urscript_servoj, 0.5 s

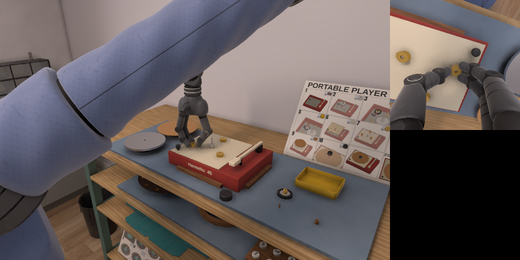R joints 122 25 -118 111 -66 22 72, 700 -64 87, -1 1 -100, -21 98 1, 14, tips 0 -19 175, 15 17 178, -15 16 177. Torso joints 566. Base. Camera 29 -657 506, 69 61 -39, 65 -76 -3
servoj([2.1287, 0.4301, -2.0629, 1.9452, -1.1576, 0.3849, 1.2615])
rq_move(232)
set_thumb([0.000, -0.019, 0.175])
set_index([0.015, 0.017, 0.178])
set_middle([-0.015, 0.016, 0.177])
set_torso([0.566])
set_base([0.000, 0.000, 0.0000])

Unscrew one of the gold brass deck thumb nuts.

servoj([2.1838, 0.3967, -2.1452, 1.9458, -1.0760, 0.4163, 0.3004])
rq_move(254)
set_thumb([0.000, -0.013, 0.173])
set_index([0.015, 0.012, 0.176])
set_middle([-0.015, 0.014, 0.176])
set_base([0.000, 0.000, -0.0003])
